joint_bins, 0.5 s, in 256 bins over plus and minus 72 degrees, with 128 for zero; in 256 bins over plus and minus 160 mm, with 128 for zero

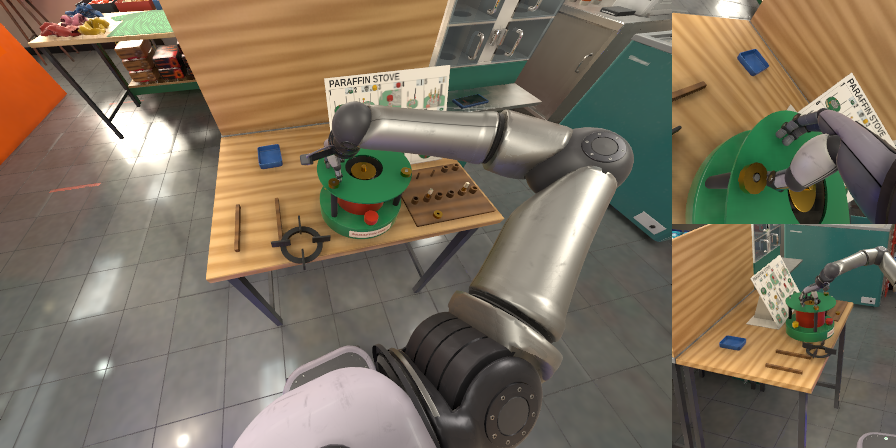R joints 132 58 56 114 -103 -66 65, 517 -185 178, 0 0 -100, 99 -14 0, 41, tips 5 12 104, 20 65 105, 5 65 105, -8 34 55. Torso joints 708. Base. Head -22 55. Camera 117 -31 562, 53 -21 -82, -38 -93 0

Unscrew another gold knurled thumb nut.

131 129 128 135 127 125 134 119 134 128 128 128 128 128 128 128 128 128 128 128 128 128 128 128 128 128
